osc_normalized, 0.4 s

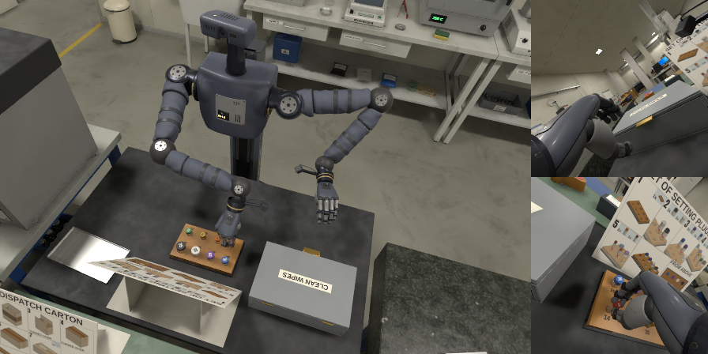R 536 146 868, 3 4 -100, 98 -19 2, 5, tips 15 35 124, 24 55 126, 6 55 125, -10 43 56, -22 42 51. L 397 440 957, 70 15 -70, -68 -15 -72, 50, tips 15 -15 124, 21 -79 126, 4 -79 125, -12 -80 122, -27 -82 110. Base. Camera 1116 363 2005, -62 -12 -77, -27 96 6

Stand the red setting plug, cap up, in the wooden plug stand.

[0.002, 0.002, -0.038, 0.000, 0.000, 0.000, 1.00, 0.004, 0.013, -0.006, 0.003, -0.012, -0.006, 0.001, -0.006, -0.001, 0.000, 0.000, 0.000, 0.000, 0.000, 0.000, 0.000, 0.000, 0.000, 0.000, 0.000, 0.000, -0.03, 0.000, 0.000, 0.000, 0.000, 0.000, 0.000, 0.000, 0.000, 0.000, 0.000, 0.000, 0.000, 0.000, 0.000, 0.000, 0.000, 0.000, 0.000]
